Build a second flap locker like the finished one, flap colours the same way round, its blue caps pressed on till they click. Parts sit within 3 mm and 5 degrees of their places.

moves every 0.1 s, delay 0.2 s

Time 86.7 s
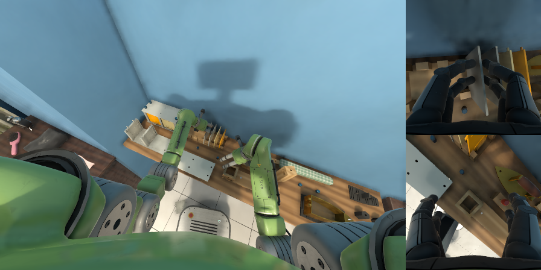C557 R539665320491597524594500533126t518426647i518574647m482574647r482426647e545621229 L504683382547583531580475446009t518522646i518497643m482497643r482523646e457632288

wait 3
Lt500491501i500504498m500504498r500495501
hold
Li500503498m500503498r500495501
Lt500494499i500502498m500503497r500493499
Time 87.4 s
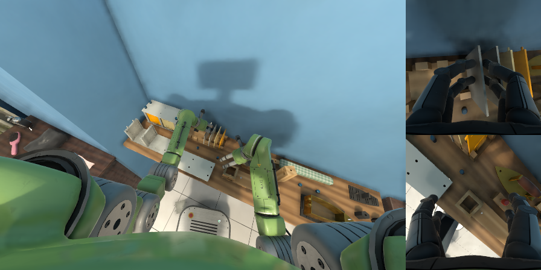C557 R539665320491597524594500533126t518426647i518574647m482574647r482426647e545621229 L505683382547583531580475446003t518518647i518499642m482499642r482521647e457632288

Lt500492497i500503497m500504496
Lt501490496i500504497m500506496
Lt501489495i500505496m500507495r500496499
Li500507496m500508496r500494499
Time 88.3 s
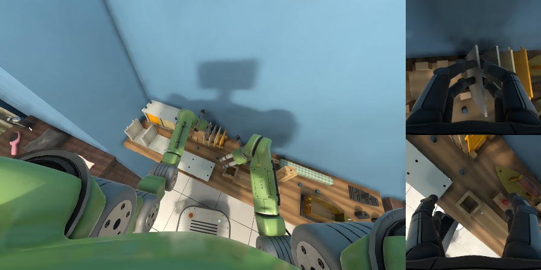C557 R539665320491597524594500533126t518426647i518574647m482574647r482426647e545621229 L505683382547583531580475446000t519513646i518498641m482499641r482513647e457632288

L500479499
L499467499
L497459498500499500500
L488456499500495500500t499500501i500503500m500503499r500499499
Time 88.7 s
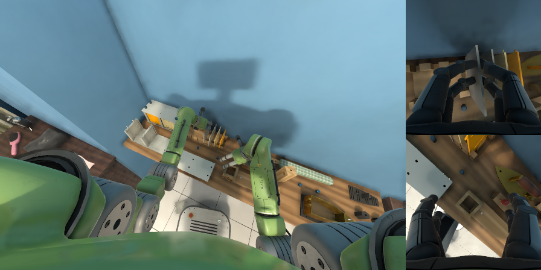C557 R539665320491597524594500533126t518426647i518574647m482574647r482426647e545621229 L504675382547583531580475446000t519513646i518498641m482499641r482513648e457631288

L476460500500490500500m500505498r500500498
L465466501500486499500t499500500i500503499m500507497r500501498
L458472501500483499500t499498499m500508497e490500493
L455475501500482499500t500496497i500502499m500507496r500495498e490500494
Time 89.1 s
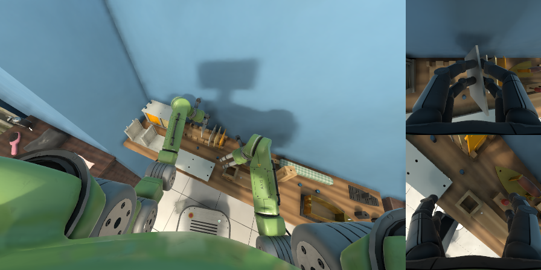C557 R539665320491597524594500533126t518426647i518574647m482574647r482426647e545621229 L495658383543582538587475457000t518515648i518499642m482500641r482516647e454628286

L455476501500481499500t501494496r500491497e491499496
L455477501500481500500
L456479502500481500500
L456481502500481500500
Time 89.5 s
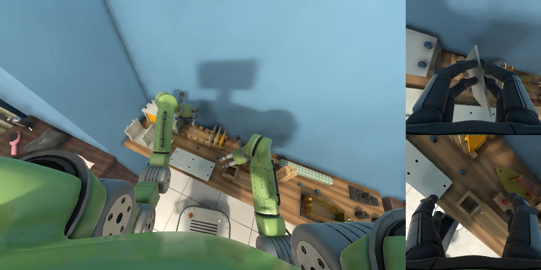C557 R539665320491597524594500533126t518426647i518574647m482574647r482426647e545621229 L476648384532581548595473482000t519514646i518499641m482502640r482517647e450628283

L456483501500481500500t500498501m500498500r500494500
L455487501500481499500t499496501r500495500
L456491501500482499500t499495501m500498500r500495500
L456494501500481500500t499493500m500501499r500493499
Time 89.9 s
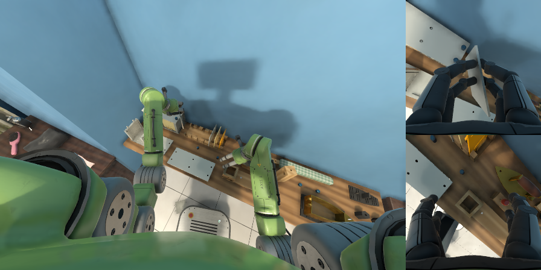C557 R539665320491597524594500533126t518426647i518574647m482574647r482426647e545621229 L456641386519581555595472510000t518515647i518499641m482499641r482515648e447626283

L456497501500481500500t500493498m500503499r500493498
L456501502500481500500t501494496m500506498r500492497
Re500499501 L456503502501481500500e493503504
L456507501501481500500
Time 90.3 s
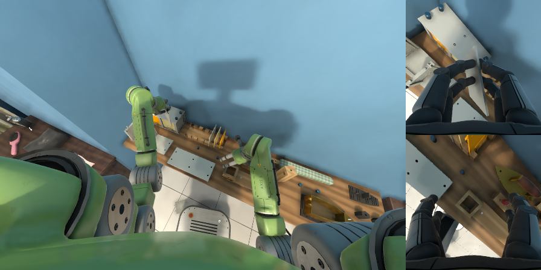C557 R539665320491597524594500533126t518426647i518574647m482574647r482426647e545621229 L436640387503581558589471536000t518512648i518497642m482498641r482513648e444625283

L456510501500481500500t500501499m500505498r500501499
L457511502500482500500t500502499i500503499m500507497r500502499
L457512502501482500500t500501498m500508496r500502499
L457512502501481500500t500498498m500508496r500499499
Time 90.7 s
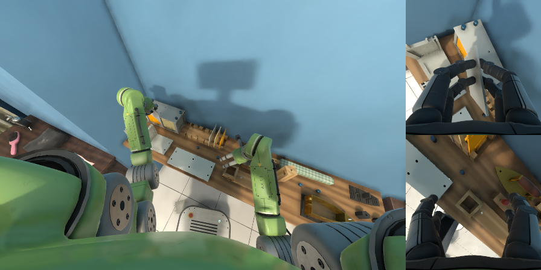C557 R539665320491597524594500533126t518426647i518574647m482574647r482426647e546620229 L419643388490581557577470556000t519514647i518498642m482499641r482515648e441625284

L458512502500481500500t500495498m500506496r500494498
L466509501500485500500t500492499i500502500m500504497r500490497
L476507500501490500500
L488503500501494500500
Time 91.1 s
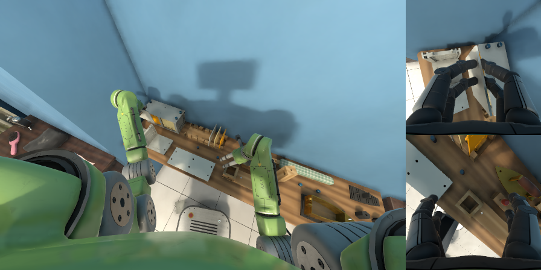C557 R539665320491597524594500533126t518426647i518574647m482574647r482426647e546620229 L398649390474581552557469576000t519515646i518499642m482502640r482517647e437625288

L497500499t500498500m500499501r500494499
L501498499500500501500t500498499m500498501r500492498
Lt500497499
L502498499t500496498i500503499m500501500r500491497
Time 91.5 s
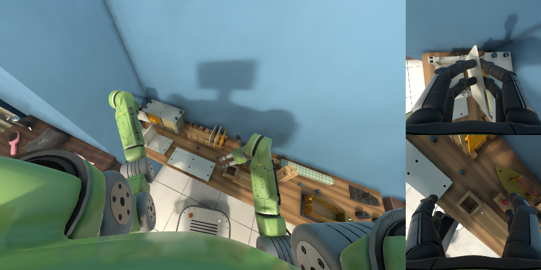C557 R539665320491597524594500533126t518426647i518574647m482574647r482426647e546620229 L395650390472581551553469579000t519514647i518498642m482499641r482515647e436624289

L502499499500502504500t500494497m500504498r500491496
L503499499501503507500t499493496m500506497
L503499498501504509500
L503499498501504509500
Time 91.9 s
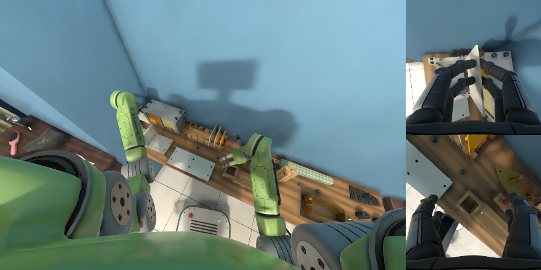C557 R539665320491597524594500533126t518426647i518574647m482574647r482426647e546620229 L395650390469579552557472577000t518513646i518498643m482498641r482513647e437625288

L503502498t501500501m500503499r500500499
L501504498t502499501m500505498
L500505499t502498501m500507497r500498499
L500506499t501496500r500495499
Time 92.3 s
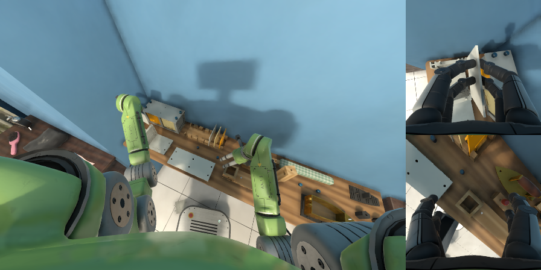C557 R539665320491597524594500533126t518426647i518574647m482574647r482426647e545620229 L396650390464576554562476575000t518515647i518498643m482499641r482515647e438627286

L503505498t500494498m500506497r500492498
L505503497t499493497m500506498
L504504497
L501506498
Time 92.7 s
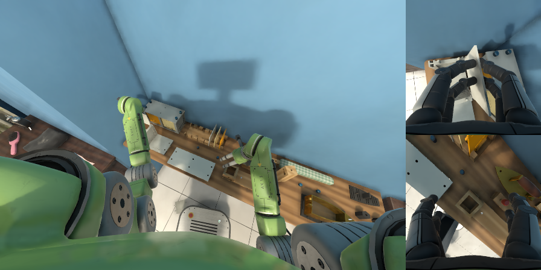C557 R539665320491597524594500533126t518426647i518574647m482574647r482426647e546620229 L396653390464576554562476575000t519514648i518498643m482501641r482516647e439628285

L497511500499500497500t499500499m500500499r500497499
L494515502498500495500t499499498m500500498r500494498
L495520502498500495500t499499497i500503499r500492497
L497523501498500496500t500497496r500491496
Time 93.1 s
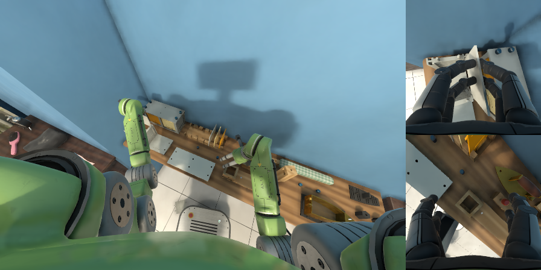C557 R539665320491597524594500533126t518426647i518574647m482574647r482426647e545620229 L396657390466578553561475575000t518514647i518498643m482500641r482516648e439629285

L499525499t500495497m500503498r500490496
L500525498t501494498m500505498
L501528498
L500528498
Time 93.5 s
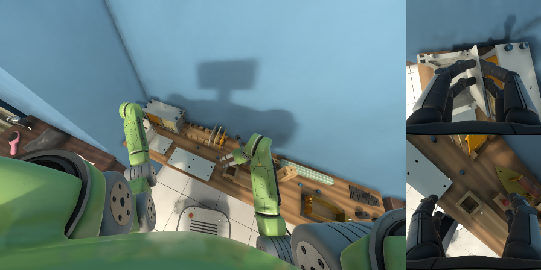C557 R539665320491597524594500533126t518426647i518574647m482574647r482426647e546620229 L395669391470581551559474576000t518514645i518497643m482499640r482514647e437630286

L500521498
L501513498t500499502m500502500r500498500
L501508499t499498503m500503500r500496499
L501505499t499496502i500503499m500505500r500495499
